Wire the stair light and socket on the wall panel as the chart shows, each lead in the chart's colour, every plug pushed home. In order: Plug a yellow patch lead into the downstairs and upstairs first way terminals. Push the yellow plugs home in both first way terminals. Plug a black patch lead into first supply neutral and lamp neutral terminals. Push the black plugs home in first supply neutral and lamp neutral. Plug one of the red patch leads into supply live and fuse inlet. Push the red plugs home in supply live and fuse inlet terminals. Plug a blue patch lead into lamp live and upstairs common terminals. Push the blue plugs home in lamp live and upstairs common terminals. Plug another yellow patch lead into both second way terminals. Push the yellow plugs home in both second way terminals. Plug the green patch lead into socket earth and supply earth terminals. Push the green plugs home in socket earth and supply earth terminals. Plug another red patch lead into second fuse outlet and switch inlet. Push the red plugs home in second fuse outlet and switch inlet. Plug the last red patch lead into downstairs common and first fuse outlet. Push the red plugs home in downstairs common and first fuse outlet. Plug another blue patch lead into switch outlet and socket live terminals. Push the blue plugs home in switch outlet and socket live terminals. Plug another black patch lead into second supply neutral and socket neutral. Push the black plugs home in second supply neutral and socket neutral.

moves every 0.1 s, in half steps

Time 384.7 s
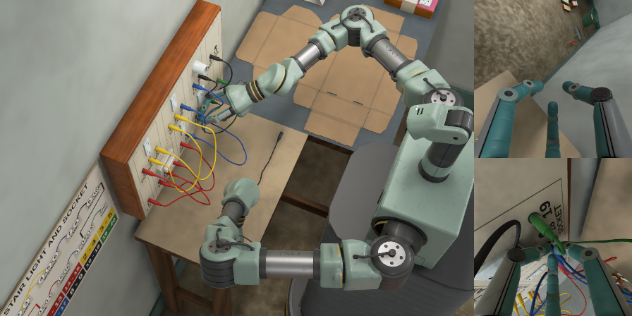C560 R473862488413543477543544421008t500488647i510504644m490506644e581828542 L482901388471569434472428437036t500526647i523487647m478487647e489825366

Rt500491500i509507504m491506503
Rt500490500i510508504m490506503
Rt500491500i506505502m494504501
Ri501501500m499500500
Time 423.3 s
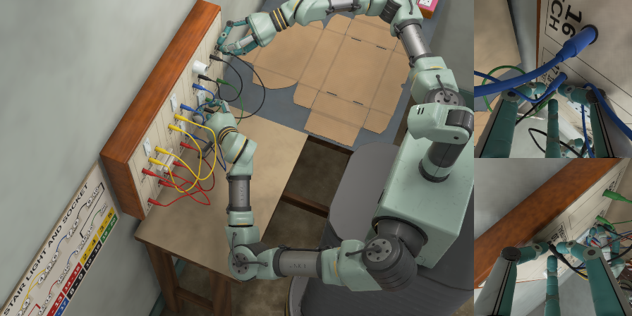C560 R487825521410535472540535416015t500483646i514507645m487506644e608816552 L475862493460543581411460478023t500518645i519489647m483490647e506867382

Rt500495502 Lt500510504
Li498501500
Ri499500499 Lt500510503i498501499
Rt500495502 Lt500511503
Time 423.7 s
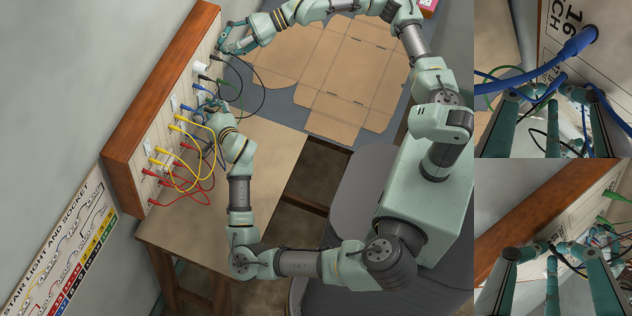C560 R487825521410535472540536416015t500483646i514506644m487506644e608816552 L475862493460543581411460478022t500518646i517490646m483490647e506867382

hold
R499498497499502502500 L494496498501498503500
R499500497500508504500 L496498499502492505500t500511504
R500500494501516509500t500494502 L499498497505484509500t500512504i501500501
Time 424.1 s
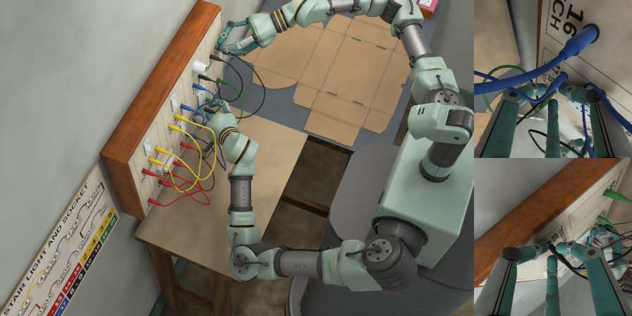C560 R487826521409533475537536414015t500483646i513506644m487506644e608816552 L475862493458542581412459475022t500519646i516491646m483490647e506868382

R504504491502524512500 L503500499509476514500
R504504489502532516500e496550499 L504502500512470520500e529530518
R503504486501536520500t500496502e488570493 L504504500513466520500t500511503i500499500e563556536
R503500488500538522500e478576489 L504502500513464522500
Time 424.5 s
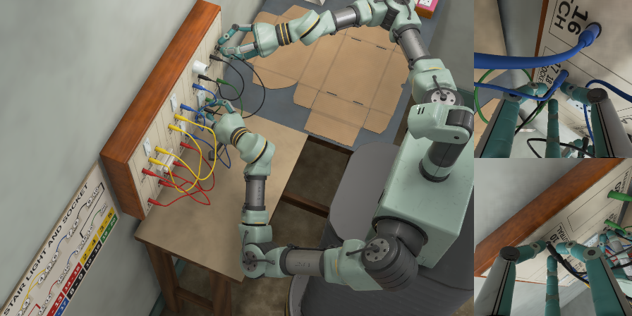C560 R487827520403524493516540410018t500478648i513506644m487506644e608823552 L476863493440531574423452458026t500523647i517490647m483490647e513874386

R503498488500538522500t500500501 L507504498513464520500t500508502
R504498489500538522500t500503499 L509502499513464522500
R505498487501536520500t500504498 L511504500513466520500t500503501
R505498487502532518500t500501499i501500501m499500501 L511502500512470518500t500499500
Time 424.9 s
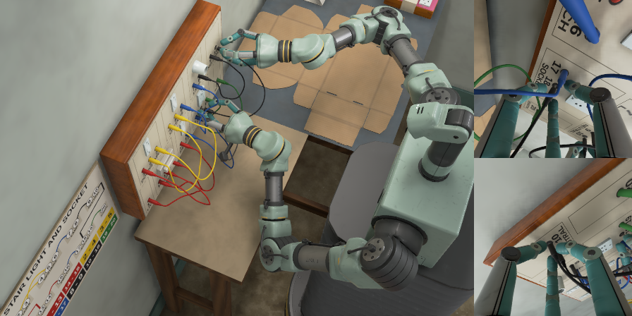C560 R488827519402512516490540409016t500481647i513507644m487506644e603835549 L476864493422517561441447439030t500529649i517490647m483490647e526884394

R504498491501524513500t500500499i502501501m498502501 L509500499509476514500t500493498
R503498493501516509500 L507498498505486509500t500492498
Ri502502501m497502501 L503498497502494505500
Ri502502501m497502501 Lt500497499
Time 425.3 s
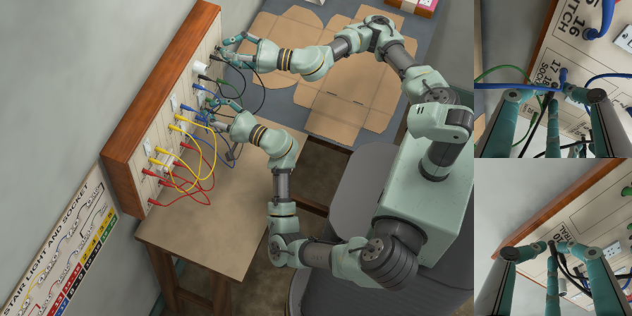C560 R488827519403507525480540410020t500480647i515508645m485508645e598841546 L477864493417510555449446433024t500521647i517490647m483490647e532886397

R501498496i502502501m498502501
Ri502502501
Rm499501501
hold
Rt500505500i497498500m503498500 Lt500495500i496503500m505503500
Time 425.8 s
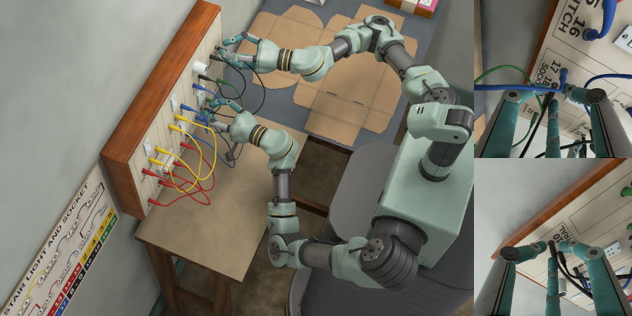C560 R488827519403507525480540410024t500480646i517510646m483510647e598841546 L477864493417510554449446433024t500520647i517490647m483490647e532886397

Rm504498500 L503498499
Rt500505500i496498500m504498500 Lt500495500i496503500m505503500
Rt500505500i496498500m504498500 Lt500495500i495503500m505503500
Rt500505500m504498500 L503496497t500495500i495502500m505503500
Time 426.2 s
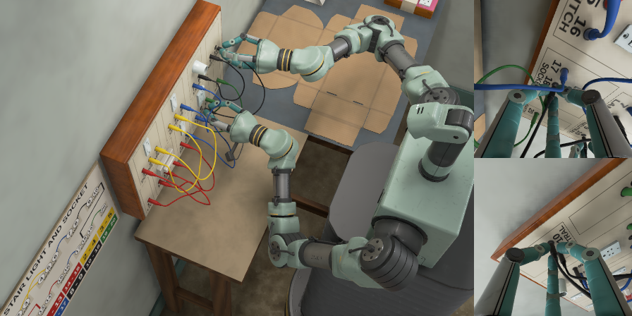C560 R488827519403507525480540410012t500487647i513507646m488507647e598841546 L477864493417510554449446433011t500513647i512493647m489494647e532887397

Rt500505500i496498500m504498500 Lt500495500i495503500m505503500
Rt500503500i496498500m504498500 L501496496t500495500i499500499m501500499
Rt500503498i496498498m504498498 Lt500495498i491504496m509504496
Rt500513492i484491489m516490489 Lt500484491i478512486m522512486
